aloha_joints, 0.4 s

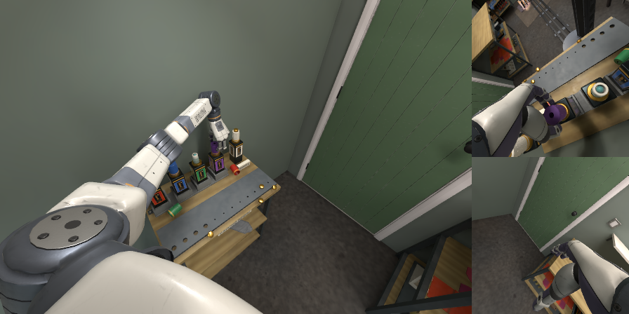R joints -1 142 -33 122 -32 7 163, 427 -456 392, 0 0 -100, 100 0 0, 96, tips 15 -12 123, 21 106 124, 4 106 125, -13 107 122, -28 104 102. L joints 62 39 -37 42 65 -101 -113, 610 471 231, 11 34 -93, 26 90 36, 41, tips 16 -18 124, 23 -75 125, 5 -74 125, -10 -43 56, -22 -42 51. Torso joints 849. Base. Head 32 44. Camera 120 44 765, 61 38 -69, 53 -85 0
[1.079, 0.681, -0.642, 0.741, 1.136, -1.763, -1.968, 0.43, 0.016, -0.018, 0.124, 0.023, -0.075, 0.125, 0.005, -0.074, 0.125, -0.010, -0.043, 0.056, -0.022, -0.042, 0.051, -0.025, 2.472, -0.582, 2.132, -0.565, 0.120, 2.849, 1.00, 0.015, -0.012, 0.123, 0.021, 0.106, 0.124, 0.004, 0.106, 0.125, -0.013, 0.107, 0.122, -0.028, 0.104, 0.102, 0.849, 0.000, 0.000, 0.000, 0.559, 0.768]

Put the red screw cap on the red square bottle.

[1.100, 0.673, -0.603, 0.853, 1.134, -1.774, -1.778, 0.62, 0.015, -0.008, 0.124, 0.023, -0.084, 0.125, 0.005, -0.084, 0.125, -0.010, -0.040, 0.064, -0.022, -0.040, 0.056, -0.027, 2.470, -0.581, 2.129, -0.566, 0.122, 2.849, 1.00, 0.015, -0.012, 0.123, 0.021, 0.106, 0.124, 0.004, 0.106, 0.125, -0.013, 0.107, 0.122, -0.028, 0.104, 0.102, 0.849, 0.000, 0.000, 0.000, 0.558, 0.768]
